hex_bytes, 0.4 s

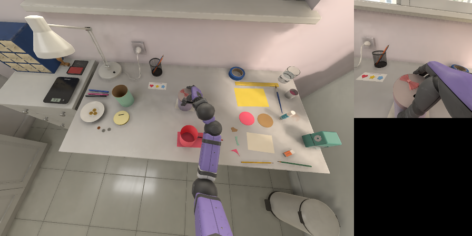R 52 591 400, -48 81 33, 35 -17 92, 93, tips 14 -10 122, 22 101 120, 4 96 123, -12 93 120, -28 92 103. Base. Camera 694, 0 92 40, 100 0 0

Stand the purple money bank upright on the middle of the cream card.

8008008008008008000008137687B88028AA7A37FE8CB7CC8008DD7CD7F38C378B800800800
